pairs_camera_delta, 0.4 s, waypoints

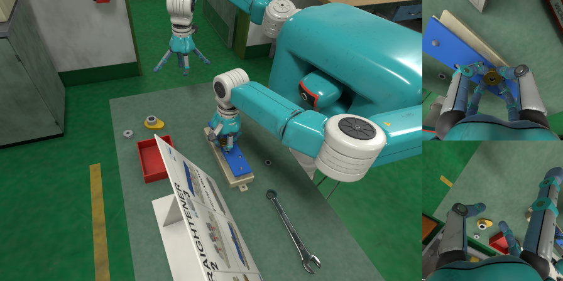R -99 -253 857, -6 66 75, 35 72 -60, 37, tips 0 -25 123, 94 0 111, 0 25 123, -94 0 110. L 38 5 753, -5 66 75, -95 20 -23, 23, tips 0 17 122, 18 0 121, 0 -19 121, -18 0 121. Base. Camera 640, 5 -66 -75

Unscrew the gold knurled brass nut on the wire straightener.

R: position x=+0 y=+0 z=+0 grip=-1 thumb thumb_x=+0 thumb_y=+0 thumb_z=+0 index index_x=+3 index_y=+0 index_z=-3 middle middle_x=+0 middle_y=+0 middle_z=+0 ring ring_x=-2 ring_y=+0 ring_z=-2 | L: position x=+1 y=-1 z=+0 rotation rx=+2.7 ry=-33.4 rz=-38.5 grip=-14 thumb thumb_x=+0 thumb_y=-29 thumb_z=-21 index index_x=-39 index_y=+0 index_z=-33 middle middle_x=+0 middle_y=+40 middle_z=-33 ring ring_x=+38 ring_y=+0 ring_z=-32 | base forward=+0 left=+0 turn_left=+0.0
